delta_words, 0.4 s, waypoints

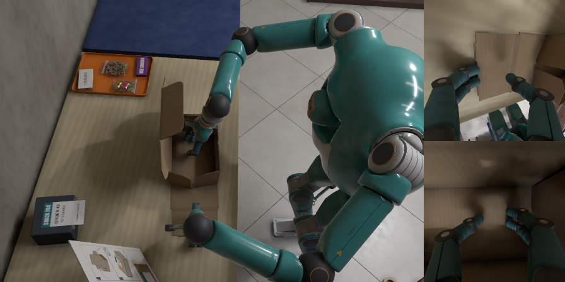R -25 1149 809, -35 93 4, -5 -6 100, 37, tips 0 -27 145, 12 28 147, -12 26 146. L 0 1141 518, -3 90 45, -2 -45 89, 45, tips 0 29 145, 12 -33 147, -12 -33 147. Base. Camera 1171, 3 81 59, 100 -4 0

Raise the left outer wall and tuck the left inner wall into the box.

R left 1 down 15 away 1 tipaway 0 open 17t500486502i500500500m500507503 L left 1 down 6 away 3 tipaway 13 close 1t500501499i500502501m500502501 B500500500
